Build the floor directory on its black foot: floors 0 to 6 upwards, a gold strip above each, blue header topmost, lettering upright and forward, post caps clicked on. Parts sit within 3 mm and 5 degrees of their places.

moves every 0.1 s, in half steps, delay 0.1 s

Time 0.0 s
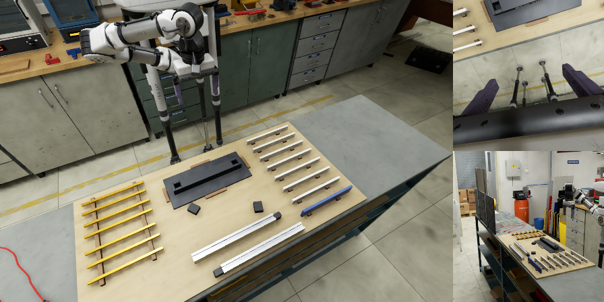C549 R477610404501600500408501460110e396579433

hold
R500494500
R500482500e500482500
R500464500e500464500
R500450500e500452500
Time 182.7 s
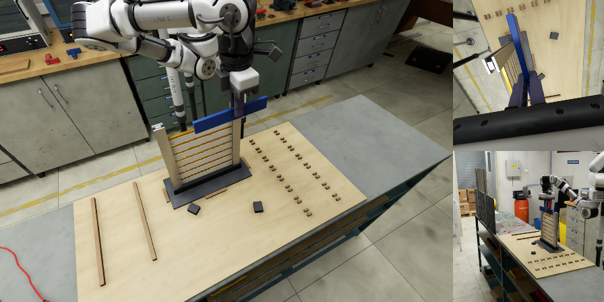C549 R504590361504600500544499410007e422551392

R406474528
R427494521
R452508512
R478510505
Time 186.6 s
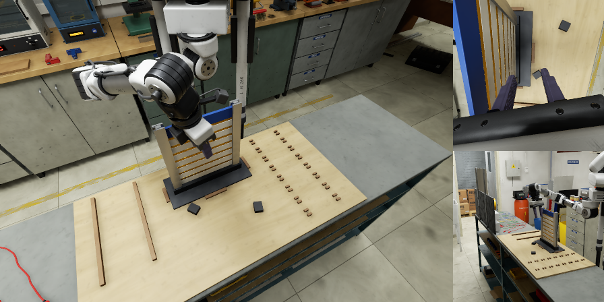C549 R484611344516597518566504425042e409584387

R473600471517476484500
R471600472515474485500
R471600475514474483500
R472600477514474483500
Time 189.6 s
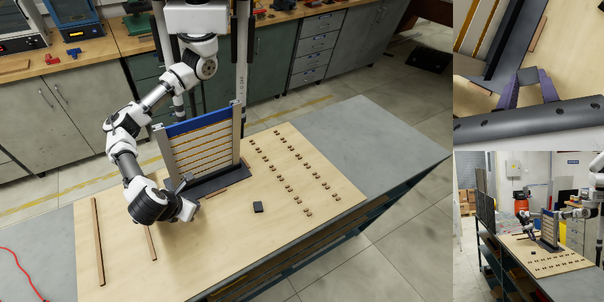C549 R472657333527585545586500448033e413625385

R499386503502536504500
R499386503501538502500
R500390504501540502500
R498396505501540502500
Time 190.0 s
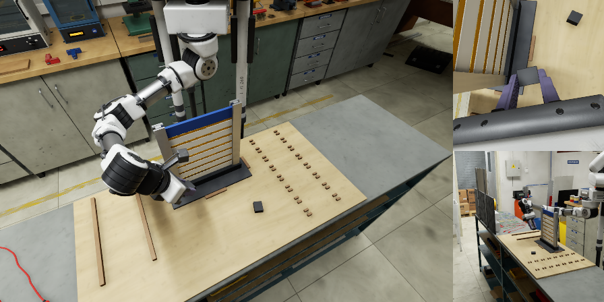C549 R472633334536586537569502428033e410616386

R497402506501540502500
R497408506501538502500
R497414506501538502500
R495422507501540502500
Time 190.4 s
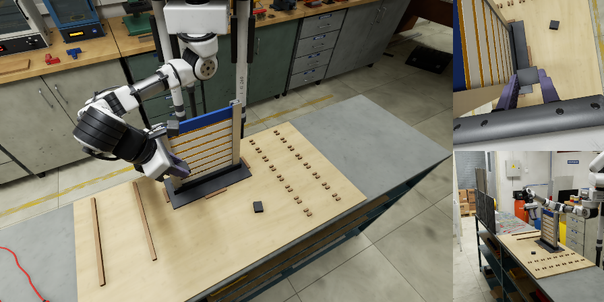C549 R471613335544586526546503411033e406607388

R496428509498540501500
R494434510498540501500
R494440510500538500500
R492446511500538500500
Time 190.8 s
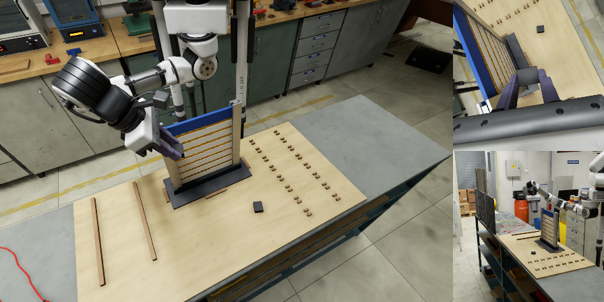C549 R470598337548587512519503402033e402599393

R490452510498540501500
R489460513498540501500
R489466513498538501500
R490474515498538501500
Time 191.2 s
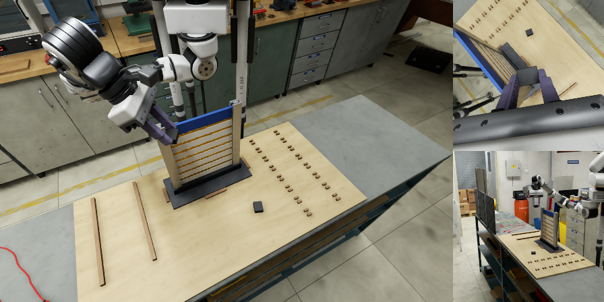C549 R468589340549587497490502400033e399593399

R488480516497540499500
R486486517497540499500
R486490517497538499500
R486494517497538499500
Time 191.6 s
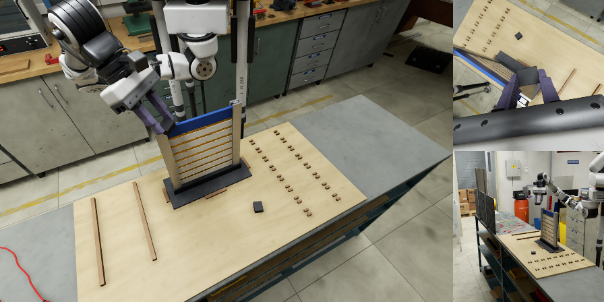C549 R466585342547587484466501406033e394590408

R484496517499538498500
R485496519499540498500
R484496517497540499500
R484496517497538499500
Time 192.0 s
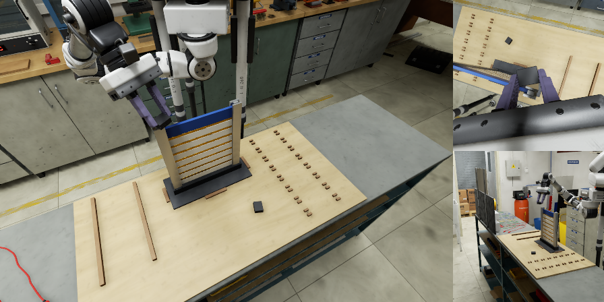C549 R463584346540586469438500421033e391589417

R483498518499538498500
R484502520499540498500
R484504520499540498500
R486512517497534499500
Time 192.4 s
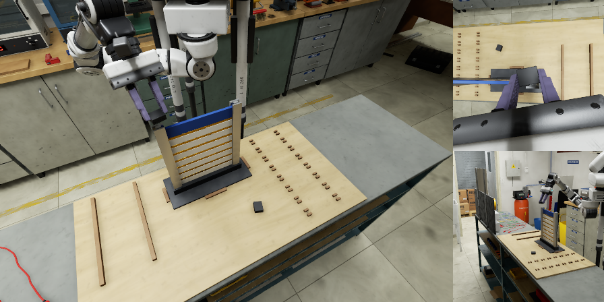C549 R459584350532585459421500439033e389586426

R491528512499526498500
R493534508499516498500
hold
R498506501500502500500
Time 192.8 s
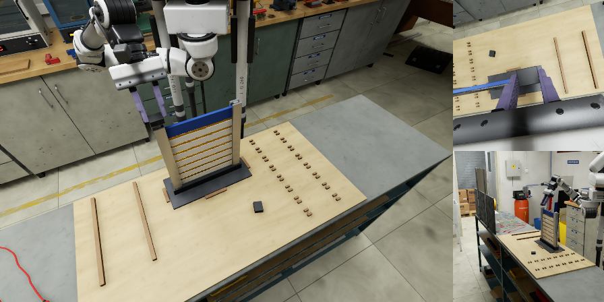C549 R457589353524584452410501456033e387587433

hold
hold
R500504500
R501512497
R501518497
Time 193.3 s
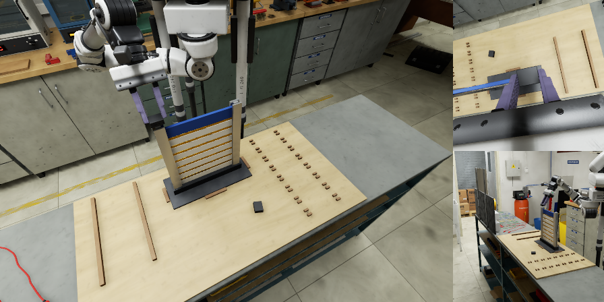C549 R457589353524584452410501457033e387588434

R499518498
R498516501
R500514500
R500514500
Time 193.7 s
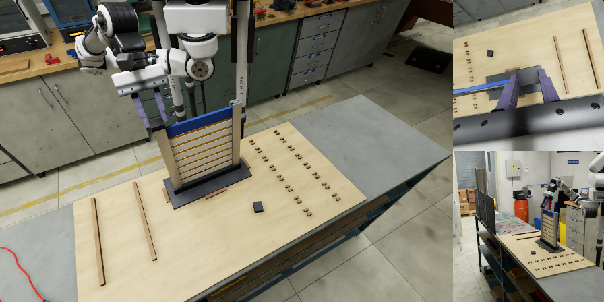C549 R457593352524584452410501456033e387590434

R500514500
R500514500
hold
R501512497
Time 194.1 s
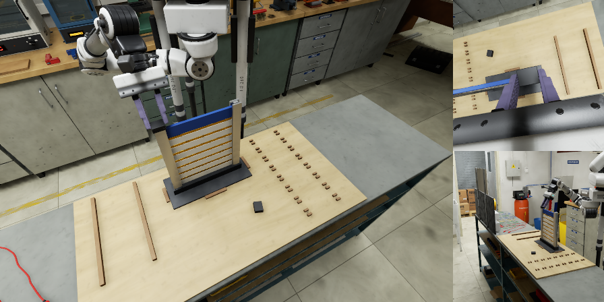C549 R457594353524584451410501456033e387592434

R501506497
R501502497
R500500500
R500500500
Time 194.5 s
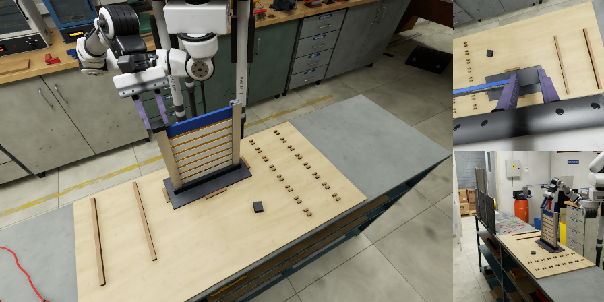C549 R457594352524584452410501456033e387591434

hold
hold
R500500500501500502514
hold
hold
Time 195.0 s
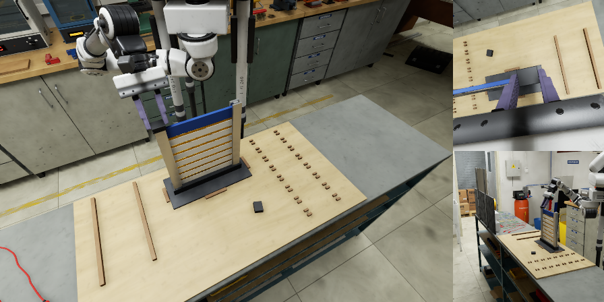C549 R457594352524584452410500456033e387591434

hold
hold
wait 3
R497488506
R491464521
